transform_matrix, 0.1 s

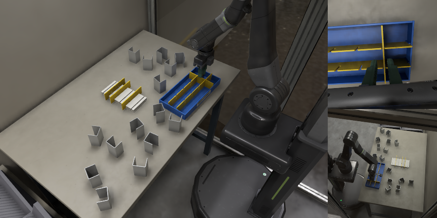R 400 -97 80, 0 0 -100, -4 -100 0, 20. Base. Camera -22 839 960, 38 -54 -75, -82 -57 0
matrix: 0.999 -0.042 -0.002 0.400 -0.042 -0.999 -0.001 -0.097 -0.002 0.001 -1.000 0.080; gripper: 0.020
base: 0.000 0.000 0.000

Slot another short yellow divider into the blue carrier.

matrix: 0.990 0.141 -0.002 0.423 0.141 -0.990 0.000 -0.064 -0.002 0.000 -1.000 0.116
